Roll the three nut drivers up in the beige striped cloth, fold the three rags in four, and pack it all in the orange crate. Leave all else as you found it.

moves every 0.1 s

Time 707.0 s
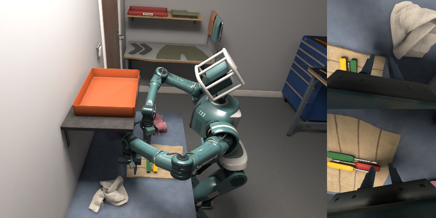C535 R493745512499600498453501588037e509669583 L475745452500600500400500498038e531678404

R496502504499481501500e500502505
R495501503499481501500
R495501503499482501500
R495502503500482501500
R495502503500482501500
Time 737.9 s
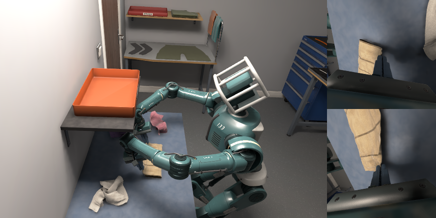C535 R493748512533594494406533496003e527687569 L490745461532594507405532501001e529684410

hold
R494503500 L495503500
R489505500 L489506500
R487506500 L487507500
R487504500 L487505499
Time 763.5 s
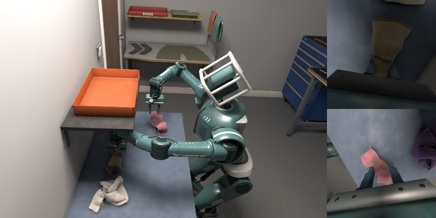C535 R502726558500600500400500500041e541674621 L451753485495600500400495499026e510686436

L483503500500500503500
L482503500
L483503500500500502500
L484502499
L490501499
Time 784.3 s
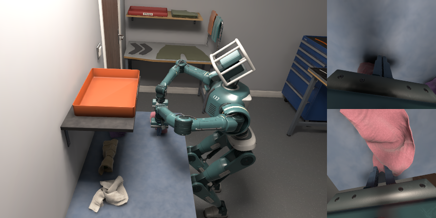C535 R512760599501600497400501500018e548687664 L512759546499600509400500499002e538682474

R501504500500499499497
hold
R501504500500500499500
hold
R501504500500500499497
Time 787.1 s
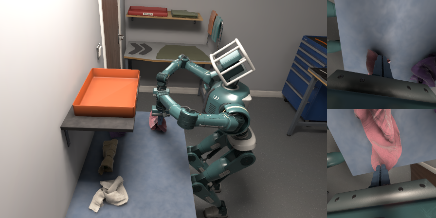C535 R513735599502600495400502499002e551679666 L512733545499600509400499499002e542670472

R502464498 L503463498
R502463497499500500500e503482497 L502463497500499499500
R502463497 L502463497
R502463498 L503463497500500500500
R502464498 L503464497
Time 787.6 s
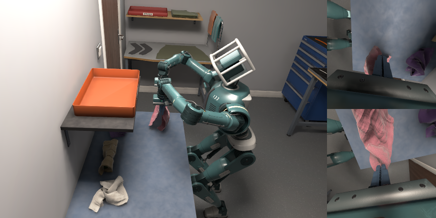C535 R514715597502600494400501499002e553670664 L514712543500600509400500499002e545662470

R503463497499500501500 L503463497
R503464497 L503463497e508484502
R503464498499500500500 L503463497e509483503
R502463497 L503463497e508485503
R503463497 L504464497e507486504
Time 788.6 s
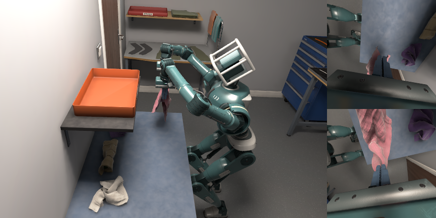C535 R516687595501600491400501499002e554658659 L516684541500600509400500499002e552650473

R500500500
hold
hold
hold
hold
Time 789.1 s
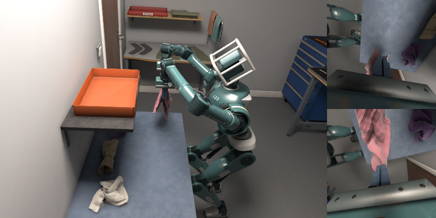C535 R516687595501600491400501499002e554658659 L517684541500600509400500499002e552650473

hold
hold
hold
hold
hold
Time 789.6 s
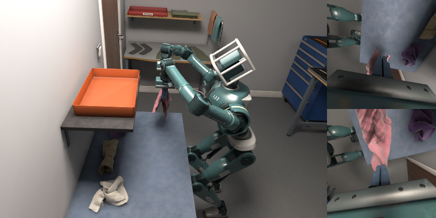C535 R516687595501600491400501499002e554658659 L517684541500600509400500499002e552650473

hold
hold
hold
hold
hold
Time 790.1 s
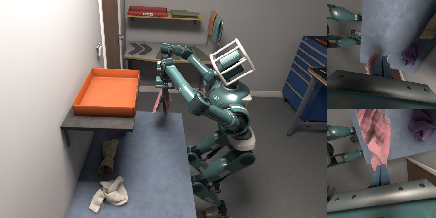C535 R516687595501600491400501499002e554658659 L517684541500600509400500499002e552650473

hold
hold
hold
hold
R500511494495501502500 L501493501500499502500
R501521487489501503500 L502486502500499504500
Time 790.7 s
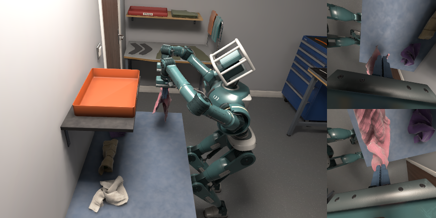C535 R516690593499599486400499500002e554660660 L517682541498600509400498498002e552649473

R502525486486501503500e506517518 L502483502500500505500
R502524486486502504500 L501483502500500504500
R502524485487502504500 L501483502500499504500
R502524485487501503500 L502484502500499505500
R502523486486501503500 L502484502500500505500
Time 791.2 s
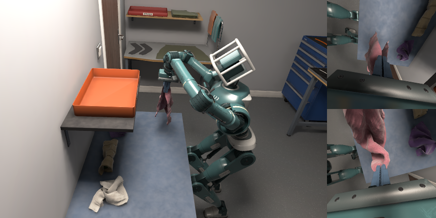C535 R517704585492592461400493503002e557670669 L518673542489599509401489498002e555645474

R502523486486502503500 L502483502500500505500
R502523486487502503500 L502483502500500504500
R502522486487501504500 L502484502500500504500
R502523486487501504500 L502484502500499505500
R502521487488501503540 L502485502500499505500
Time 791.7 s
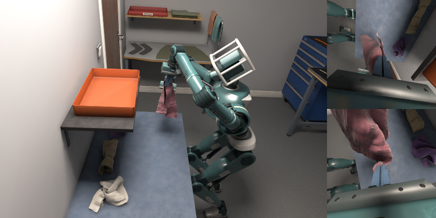C535 R519717577485578440401488509003e561681676 L519664543480598508402480497002e558641475

R501512492492501501540 L501491501
R501504498497500500540 L500497500
R500500500500500500534
R500500500
hold
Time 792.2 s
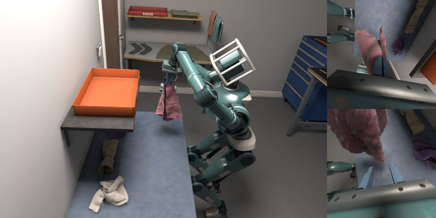C535 R519719576484576437401487510048e562684677 L519662543479597509402479497002e559640476

hold
hold
hold
hold
hold
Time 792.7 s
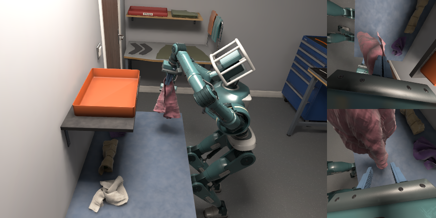C535 R519719576484576437401487510051e562684677 L519662543479597508402479497002e559640476

hold
R500499501
R503498508
R506497516
R508496519
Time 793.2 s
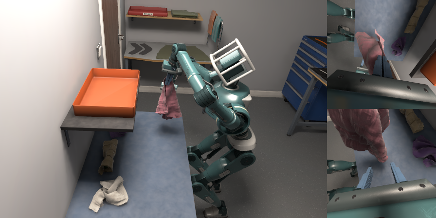C535 R521718580484576437401487510051e565685679 L519662543479597509402479497002e559640476

R508496519
R507497518
R507497517
R504498510500500500500
hold
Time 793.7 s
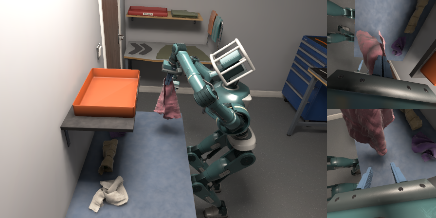C535 R524716588484575436401487510051e574686684 L519662543479597508402479497002e559640476

R500500500
hold
hold
hold
hold
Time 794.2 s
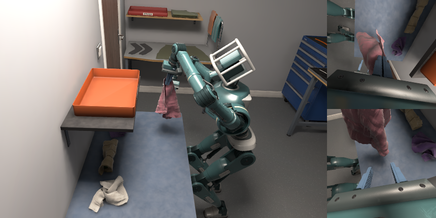C535 R524716588484576437401487510051e574686684 L519662543479597508402479497002e559640476

hold
hold
hold
hold
hold
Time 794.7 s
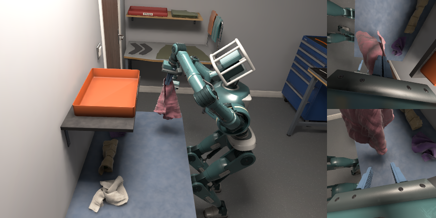C535 R524716588484576437401487510051e574686684 L519662543479597508402479497002e559640476

hold
hold
hold
hold
hold
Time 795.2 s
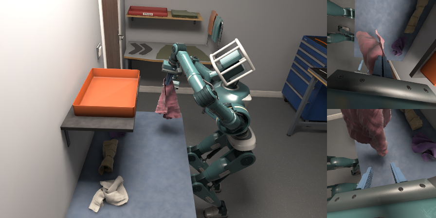C535 R524716588484576437401487510051e574686684 L519662543479597508402479497002e559640476

hold
hold
hold
hold
hold
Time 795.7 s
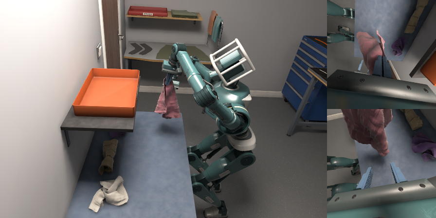C535 R524716588484576437401487510051e574686684 L519662543479597508402479497002e559640476

hold
hold
hold
hold
hold
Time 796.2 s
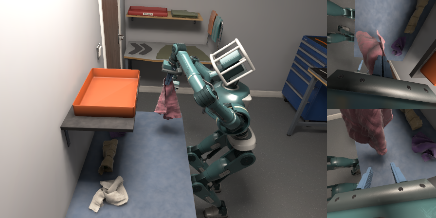C535 R524716588484576437401487510051e574686684 L519662543479597508402479497002e559640476

hold
hold
hold
hold
hold
hold
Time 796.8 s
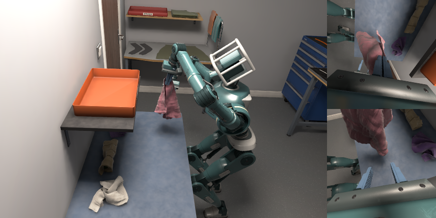C535 R524716588484576437401487510051e574686684 L519662543479597508402479497002e559640476

hold
hold
hold
L500500500499501500500
L501500500498508500500e501498501
L502500500496515501500
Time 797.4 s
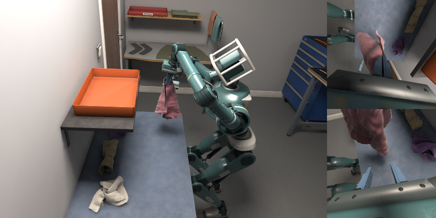C535 R524716588484576437401487510051e574686684 L519662543480598508402479502002e559640476

L502500499495518501500
L502500499495518501500
L502500499496518500500
L503500499495518500500
L502500499495518501500e504496500
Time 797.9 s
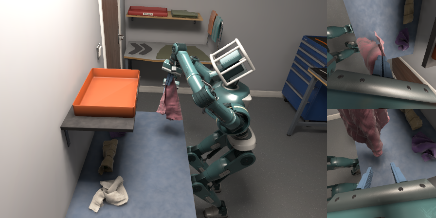C535 R524716588484576437401487510051e574686684 L520662542481598506409480537002e557641476

L502500499495518501500
L502499499495518501500e502498500
L502500499495518500500
L502500499495518500500e505496500
L502500499496518501500
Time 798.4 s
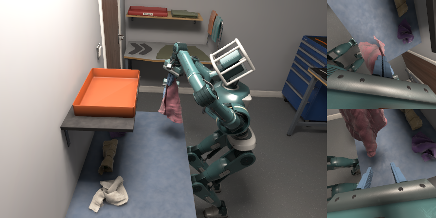C535 R524716588484576437401487510051e574686684 L522663542481598504428484568002e559639477

L502500499496518501500e502499499
L502500499495518500500
L502500499495518500500e505495501
L502500499495518501500
L502499499495518501500
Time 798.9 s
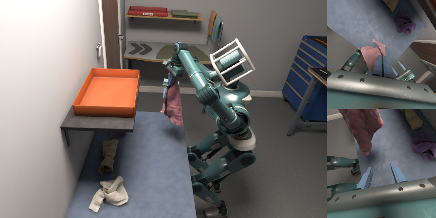C535 R524716588484576437401487510051e574686684 L523662541480598502457489589002e561638477

L502500499495518501500
L502500499495518500500e502498499
L502500499496518500500e507494499
L502500499496517501500
L502500499495516501500
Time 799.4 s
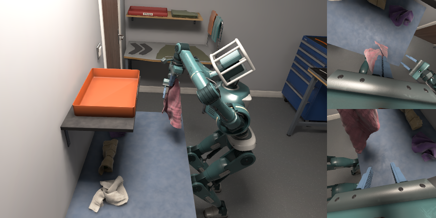C535 R524716588484576437401487510051e574686684 L524662541479598501490497599002e562637476

L501500500497510500500
hold
L500500500500501500500
hold
hold
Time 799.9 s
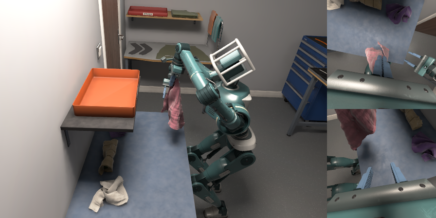C535 R524716588484576437401487510051e574686684 L524662541479598500499500600002e561638476

hold
hold
hold
hold
hold
